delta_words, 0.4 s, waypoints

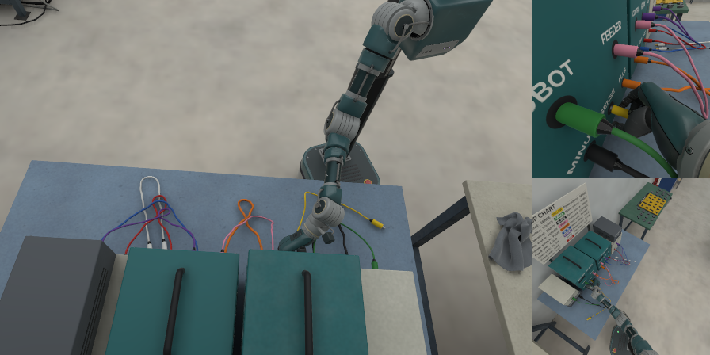R 159 1058 263, 5 77 -64, -100 4 -2, 14, tips 15 27 125, 15 69 126, 6 43 74, -10 40 66, -21 39 59. Base. Camera 1108, 7 87 49, 100 -8 0

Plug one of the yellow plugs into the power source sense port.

R left 2 away 6 tipaway 1 cw 1 close 1t500500500i500498500m500501502r500501503l500500500 B500500499
